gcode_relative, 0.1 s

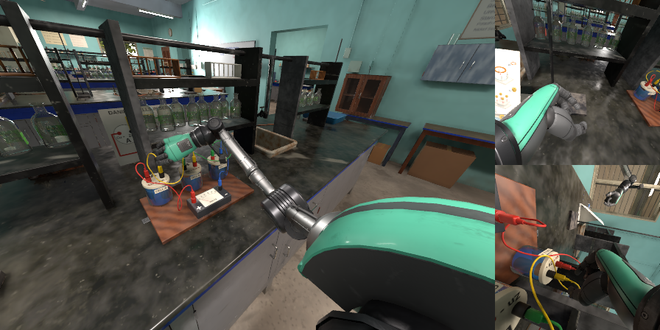R 668 -206 192, 79 32 -53, -37 93 1, 16, tips 15 25 124, 15 68 125, 6 43 74, -10 40 66, -22 39 60. L 430 304 222, 18 -68 -71, -97 -26 1, 16, tips 15 -25 124, 15 -69 125, 6 -43 74, -10 -40 66, -21 -39 59. Base. Head -43 27. Camera 104 -62 487, 61 -61 -50, -68 -73 6

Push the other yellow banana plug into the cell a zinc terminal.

T1 G91 G1 X-11.2 Y-4.6 Z14.9 A1.7 B1.9 C-1.8 S15.6
T2 G91 G1 X0.0 Y0.0 Z0.0 A0.0 B0.0 C0.0 S16.0
